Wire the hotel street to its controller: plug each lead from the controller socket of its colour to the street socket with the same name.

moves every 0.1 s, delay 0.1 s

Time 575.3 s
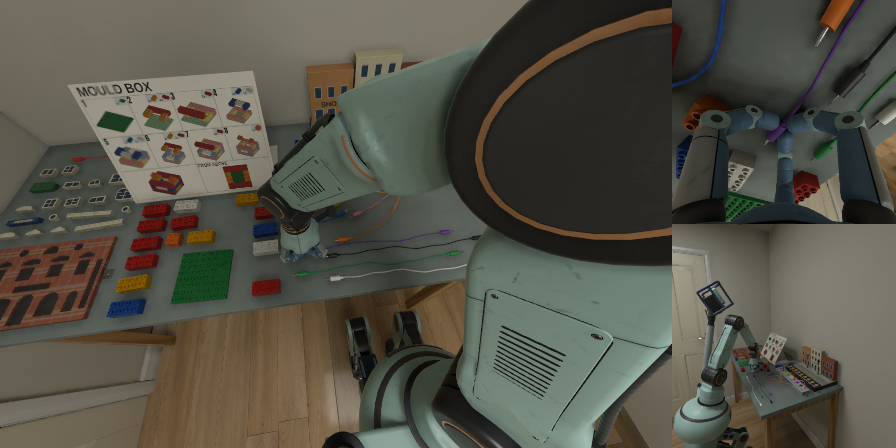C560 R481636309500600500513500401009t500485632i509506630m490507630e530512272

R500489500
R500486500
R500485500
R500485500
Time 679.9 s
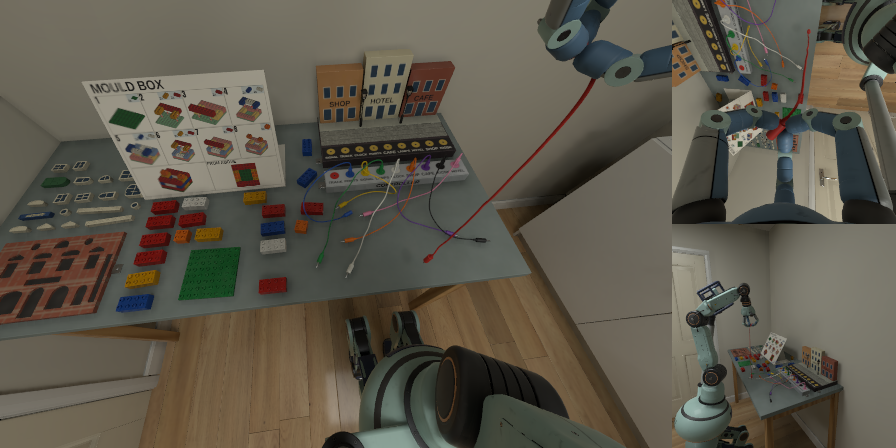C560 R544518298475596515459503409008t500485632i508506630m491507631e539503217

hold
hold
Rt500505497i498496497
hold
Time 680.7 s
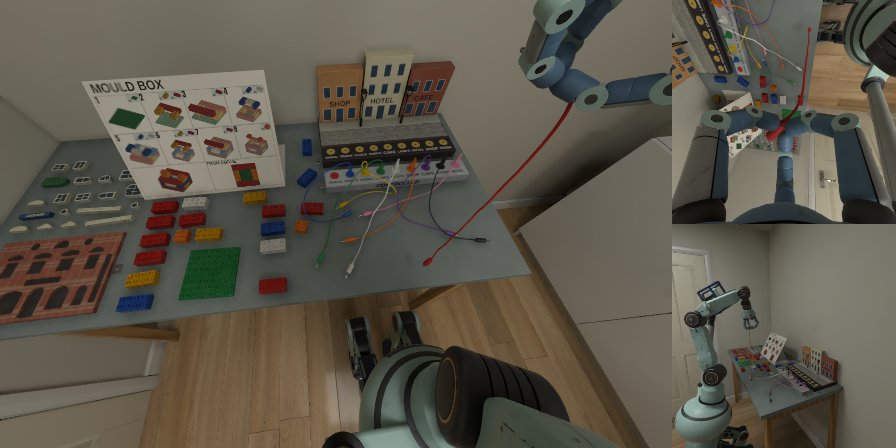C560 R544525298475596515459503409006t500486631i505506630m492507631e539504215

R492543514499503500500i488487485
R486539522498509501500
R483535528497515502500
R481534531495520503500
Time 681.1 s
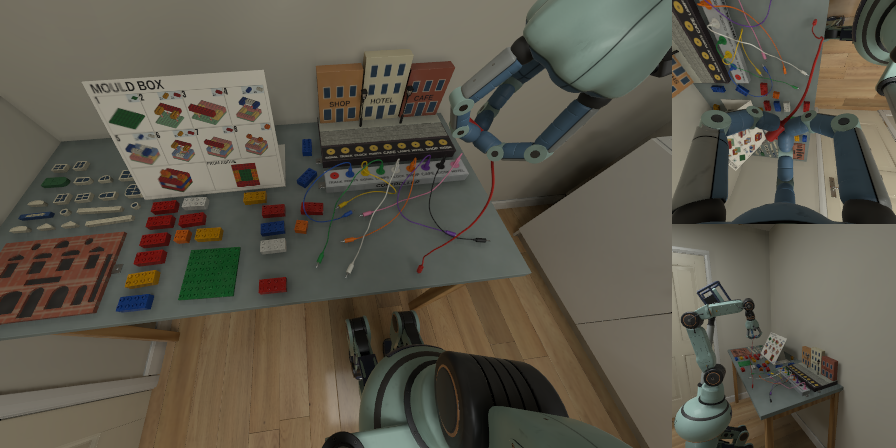C560 R540543305475596515451501413005t500486631i505506630m492507631e546504211

R481532532494523503500
R480533532494526504500
R481532531493527505500
R482531530490528507500
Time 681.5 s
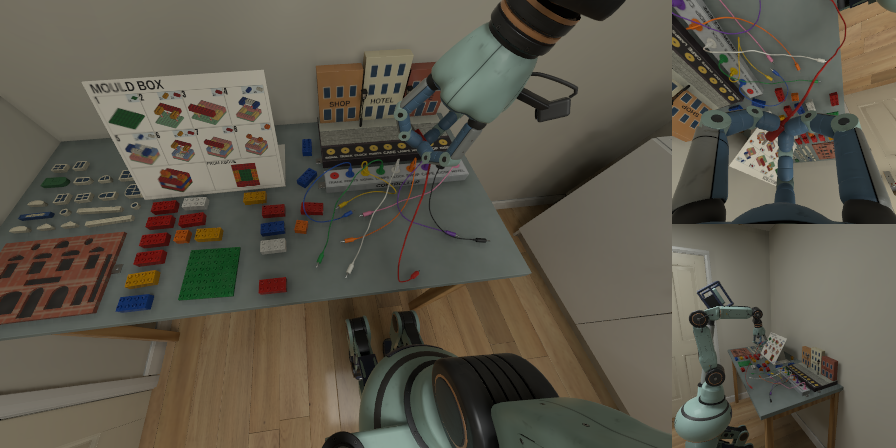C560 R531558319475596514425490435005t500486631i505506630m492507631e554501222

R484529529488527509500
R486527527486525510500
R487526526484524511500
R487525525482522511500
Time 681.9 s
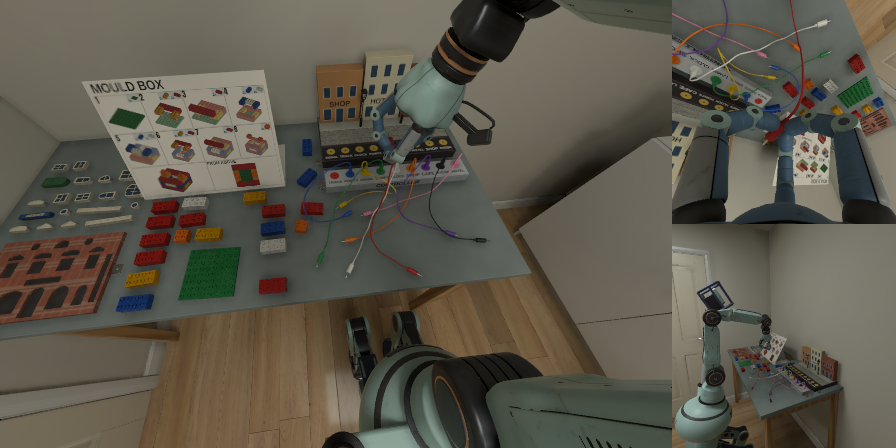C560 R524570330467594506409470472005t500486631i505506630m492507631e553501239

R487526524481521511500
R488525523480520511500
R488524521480518510500
R488525521479517510500
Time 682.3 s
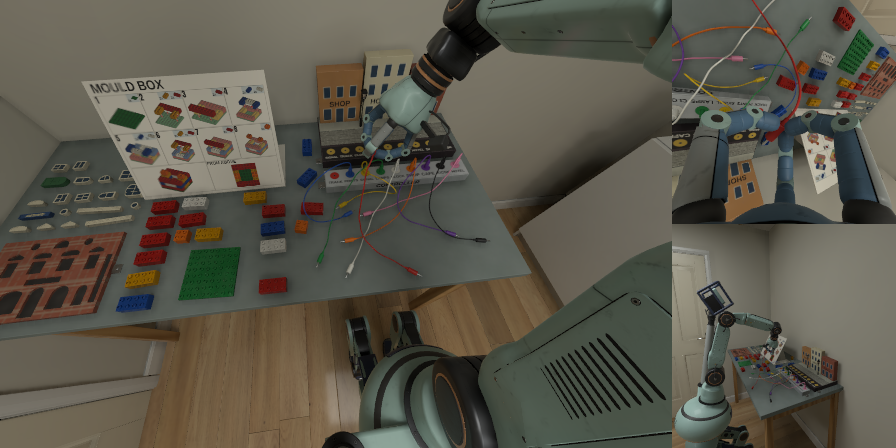C560 R518581340452587491413453513005t500486631i505506630m492507631e552504259

R487525522478517509500
R485525524476516509500
R482523524476514508500t500515491i489486485
R478522524476513507500
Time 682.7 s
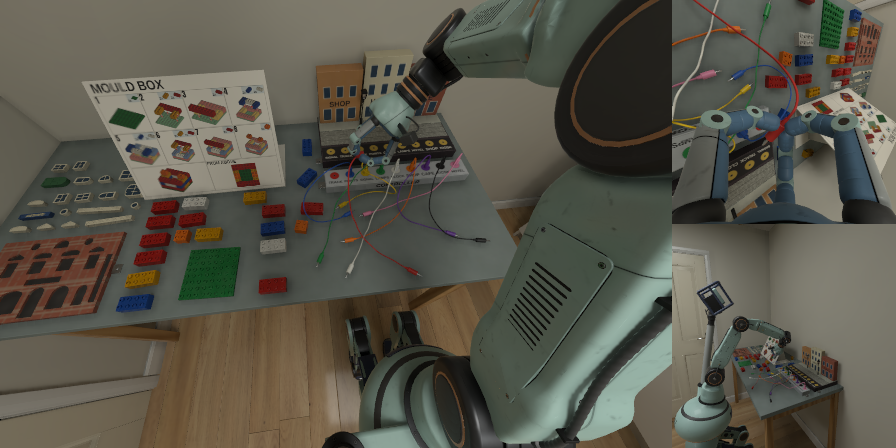C560 R512591350437574477426453549005t500486631i505506630m493507631e551512280

R474522525475512507500
R470523527475511507500
R471529524479509506500
R477537518485506505500
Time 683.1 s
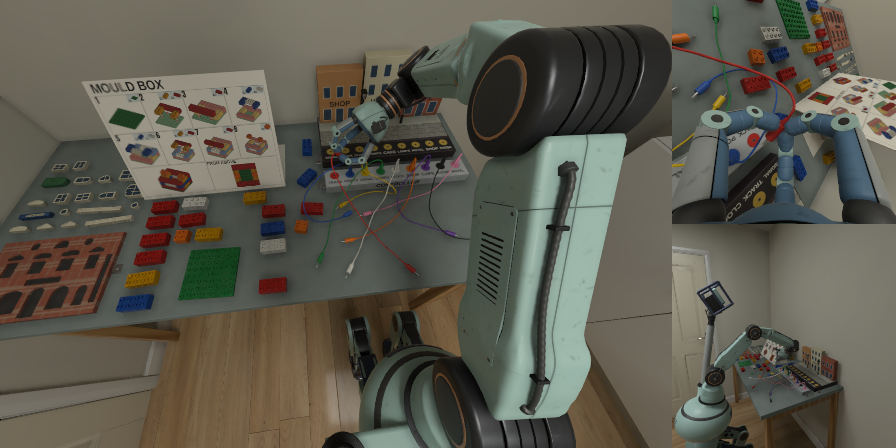C560 R500601360426557464441470575005t500486631i506506630m493507631e550528301

R486539511492503503500
R495536504
R499527500i487490487m514489486
R500516500t500512494i491492491m511491490
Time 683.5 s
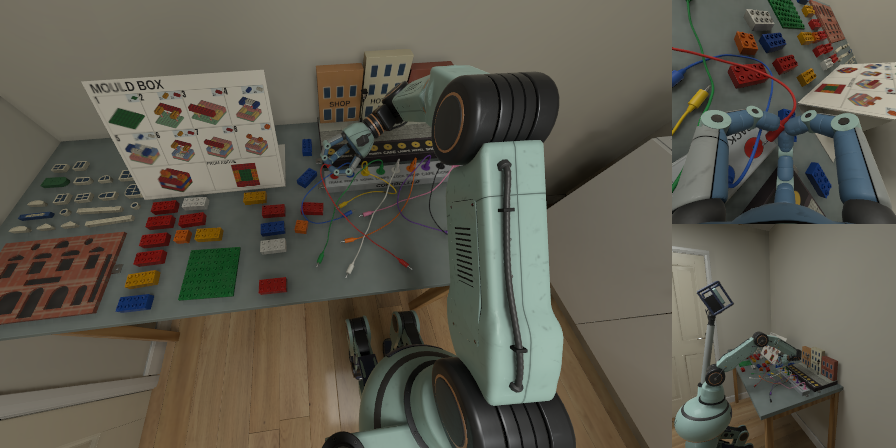C560 R495616364423550461444477580005t500486631i506506630m493507631e548543313

R501507500
R501504500i491491491
R500502500
hold
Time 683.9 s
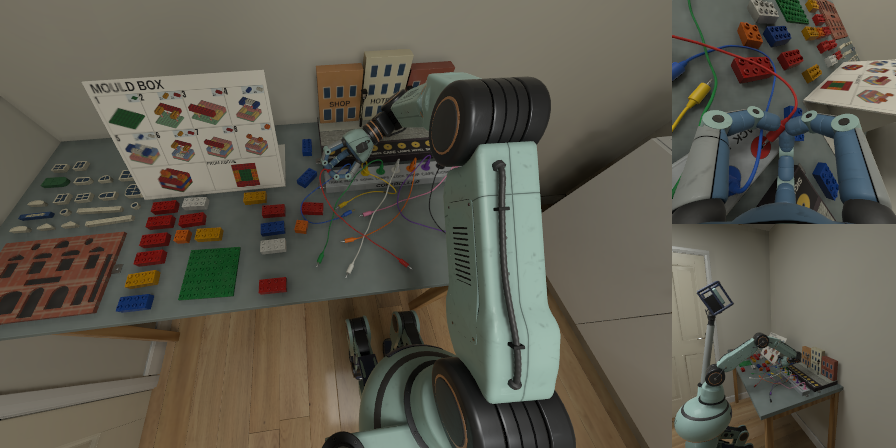C560 R495620364423550461444476580006t500487631i505507630m493508631e548544314

hold
hold
hold
hold
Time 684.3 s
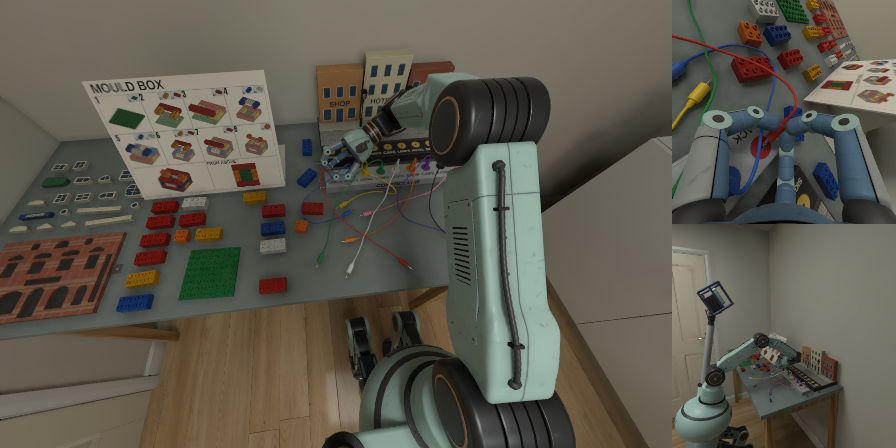C560 R495620364423550461444476580006t500487631i505507630m493508631e548544314

hold
hold
hold
R501502501
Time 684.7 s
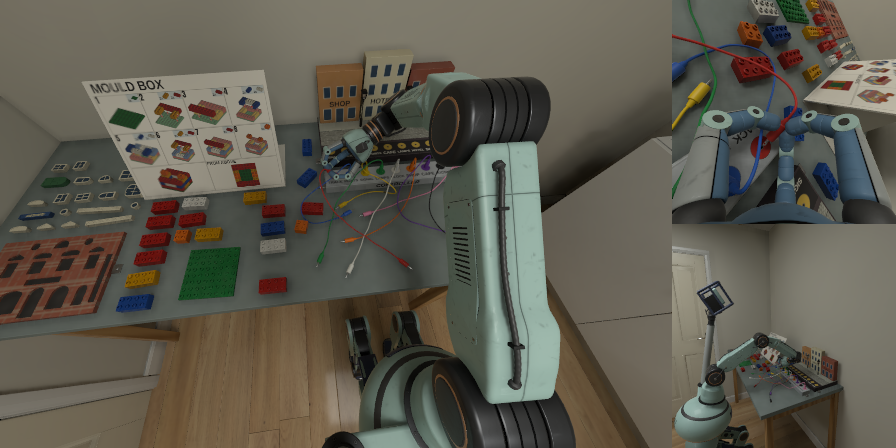C560 R495620364423550461444476580006t500487631i505507630m493508631e548544314

R502503502
R501503502
R500503501
R499503500
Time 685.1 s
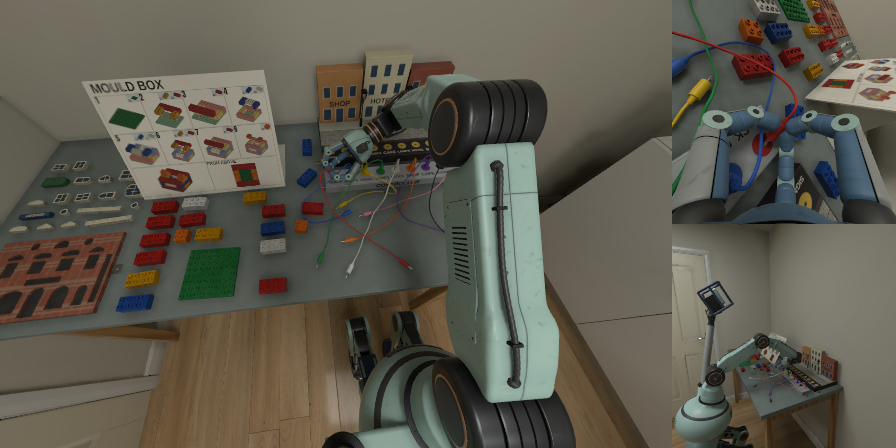C560 R495621365423550461444476580006t500487631i505507630m493508631e548545314

R499503501
R500503501
R501503501
hold
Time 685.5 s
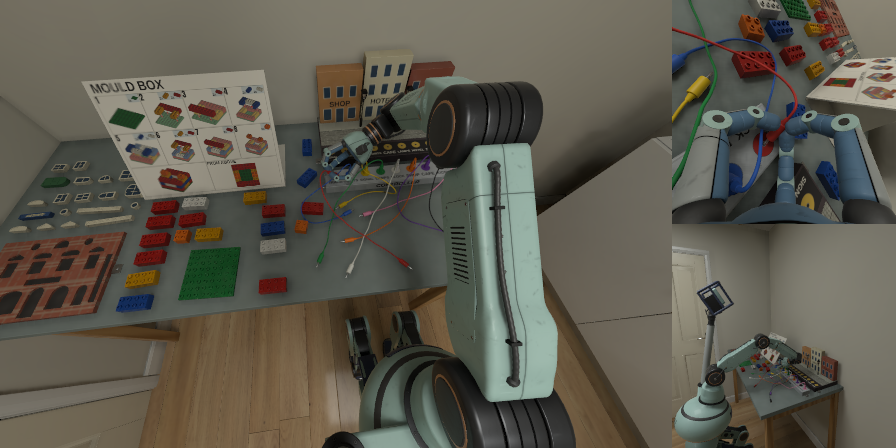C560 R495622365423550461444476580006t500487631i505507630m493508631e548546315

hold
Rt500514492i488489488m513489487
Rt500515490i487488486m515488485
Ri486488486
R502501502499501499500t500514492i488489488m513488487
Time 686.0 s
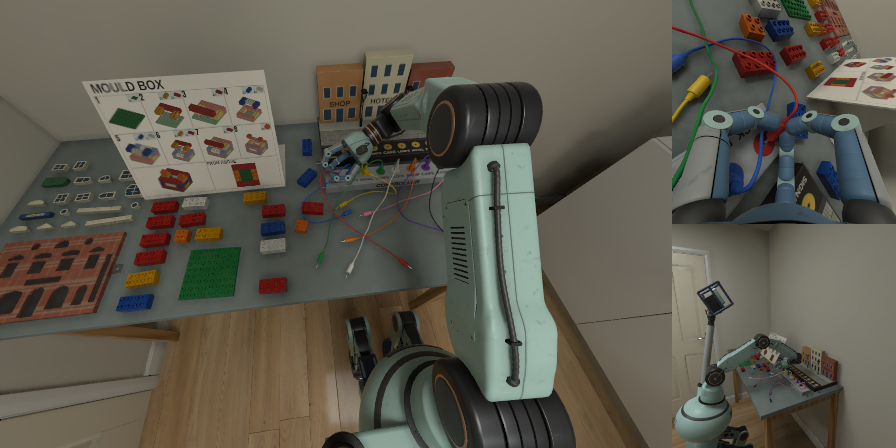C560 R495622365423550461444476580006t500487632i506508631m493508631e548547315

R504501504499502497500t500512493i490490490m511489489
R506501505499503496500i491490491m510490490
R507501506499503494500t500511493m509490490
R508502506499503492500i491491492m509490491
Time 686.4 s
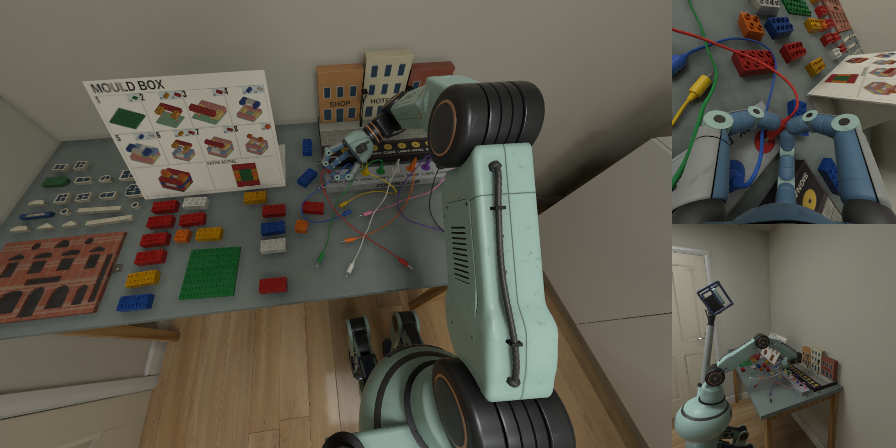C560 R496622366423552462446479581006t500487633i506508631m494508632e548546315

R508503506500503490500t500511493m508490491
R507504506501503489500
R505503505502502488500i491492493m506491492
R503502503504501488500t500511493
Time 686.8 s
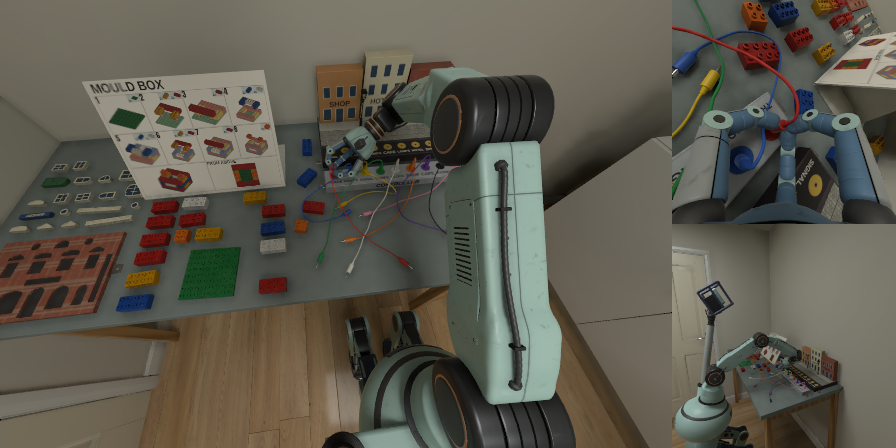C560 R498622368429562465447487584006t500486633i507507631m495509632e548543313

R501502501505501489500
R500503500504501491500
R500503501503500492500
R500503501502500495500
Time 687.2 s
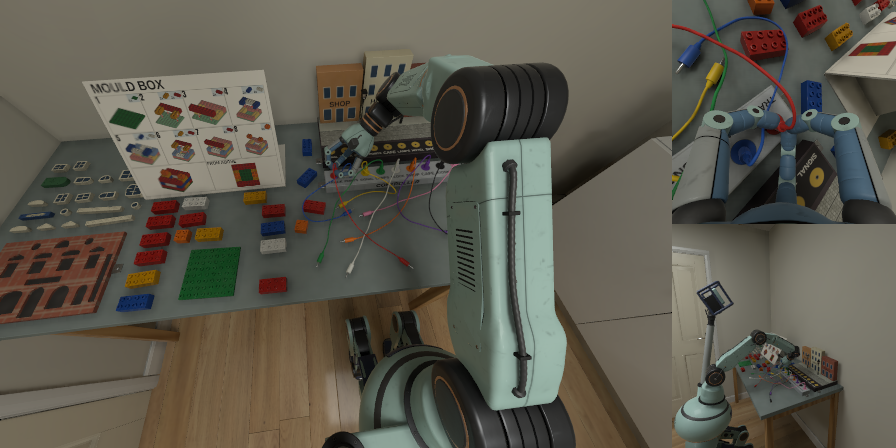C560 R499623369439573470447490584006t500486634i507506631m496509631e546539310

hold
hold
R500502501i492493494m505491494
R500501501500500499500t500508495i496495496m502493496
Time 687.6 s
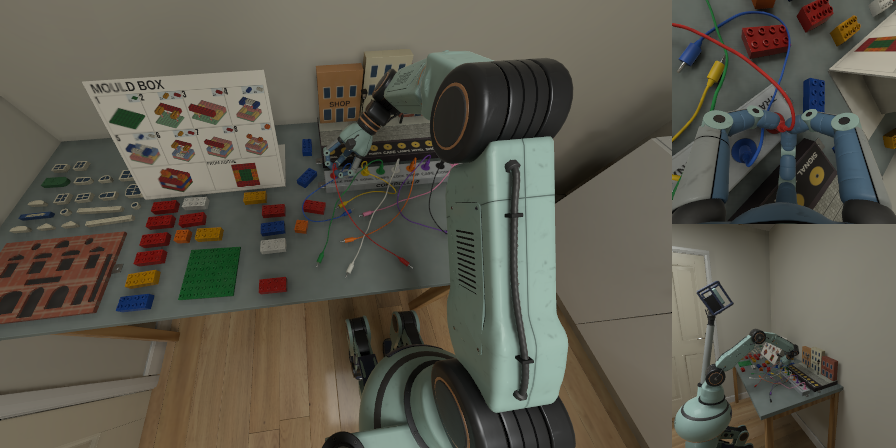C560 R499623369442576472447491584006t500486634i507506631m496509631e545538309

R500500500502500496500t500502497i503499500m495497499
R500500500504500492500t500497498i508502501m490500501
R499498499508500483500t500497499i508502503m489500502
R498496498512499474500t500497499i508503502m491501502
